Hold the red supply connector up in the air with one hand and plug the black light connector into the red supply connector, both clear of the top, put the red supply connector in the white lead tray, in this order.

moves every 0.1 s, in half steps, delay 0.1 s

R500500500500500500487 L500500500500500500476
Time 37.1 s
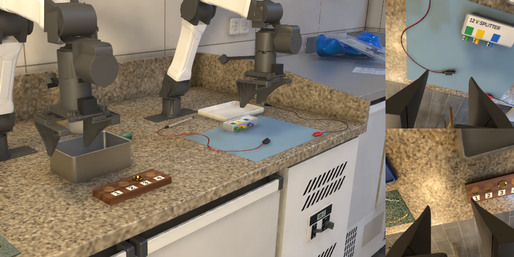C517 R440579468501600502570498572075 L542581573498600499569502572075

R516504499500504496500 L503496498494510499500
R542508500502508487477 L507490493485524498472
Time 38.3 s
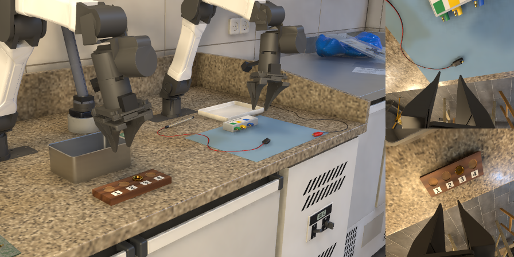C517 R468580477524597504576479562029 L549585570491597478598513514034

R626502551516516469500 L534542465458582481500
R623500553517514471500 L530568465461576486500
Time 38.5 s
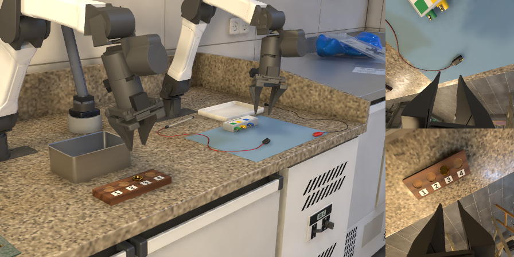C517 R475580480530595505576473559029 L550588569488596473599511496034

R614500552516512473500 L522578470466568491500
R602502550514510477500 L514578477471558492500
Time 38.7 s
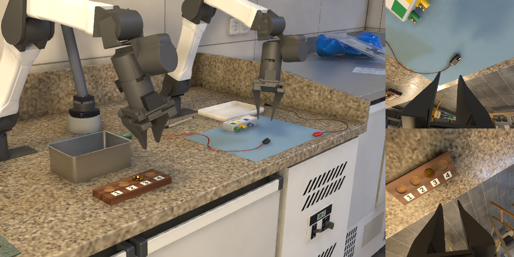C517 R484580485536593508576466556029 L552593568485593467597507476034

R585502542512508481500 L509572485478546495500
R567504532509506485500 L507560489483534499500
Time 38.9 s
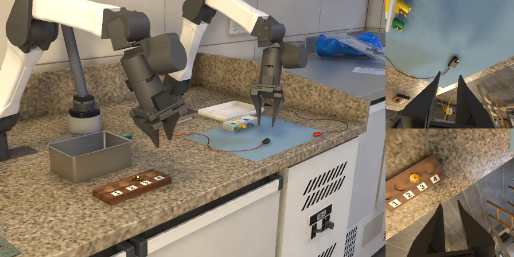C517 R488580488539592509575463554029 L553596567483592465594505467034

R552504520509504488500 L506542491487524498500
R540504511 L506530491
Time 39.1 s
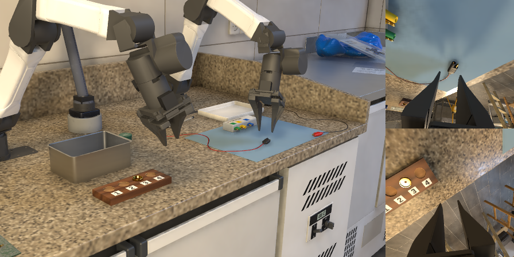C517 R491580491542590510575460553029 L553600567481591464591503459034

hold
hold
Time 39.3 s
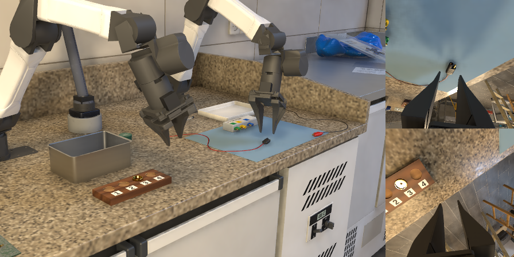C517 R492580491542590511575459552029 L554600566481591463590501457034

L498522497496506505500
L495528491495510503500
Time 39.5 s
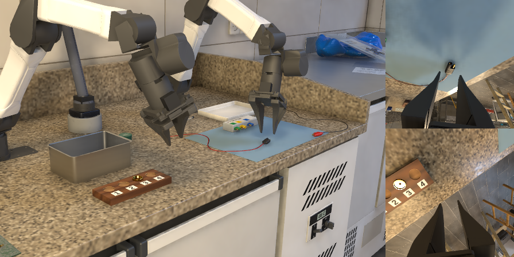C517 R492580491543590511575458552029 L554600566482591462590500456034

L492536484495514503500
L491544482497516502500
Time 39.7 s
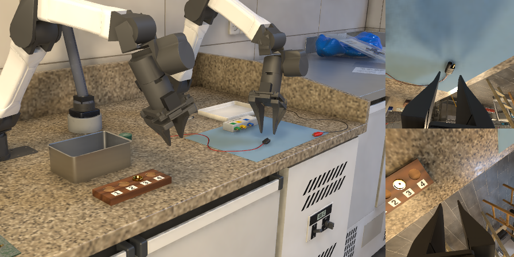C517 R493580491543590511575458552029 L554600566481591462589500455034

L490552480
L489552486498512504500
